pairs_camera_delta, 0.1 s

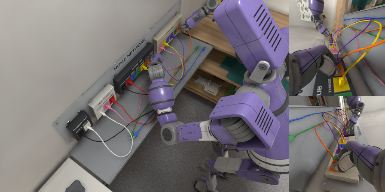R 239 -426 1443, -55 10 83, -58 66 -47, 1, tips 16 36 124, 16 58 125, 7 45 63, -10 43 56. L 34 -185 1287, -50 -7 86, -64 70 -31, 1, tips 14 -35 124, 17 -57 125, 7 -45 63, -10 -42 56. Base. Camera 1077, -3 -57 -82

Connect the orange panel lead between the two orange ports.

R: position x=-2 y=-2 z=+3 grip=-1 thumb thumb_x=+6 thumb_y=+46 thumb_z=-29 index index_x=+9 index_y=-43 index_z=-29 middle middle_x=+0 middle_y=+0 middle_z=+0 ring ring_x=+0 ring_y=-1 ring_z=+0 | L: position x=-11 y=-3 z=+5 rotation rx=+0.0 ry=-0.3 rz=+0.0 grip=-1 thumb thumb_x=+8 thumb_y=-46 thumb_z=-28 index index_x=+9 index_y=+42 index_z=-29 middle middle_x=+0 middle_y=+0 middle_z=+1 ring ring_x=+0 ring_y=+0 ring_z=+0 | base forward=+0 left=+0 turn_left=+0.0
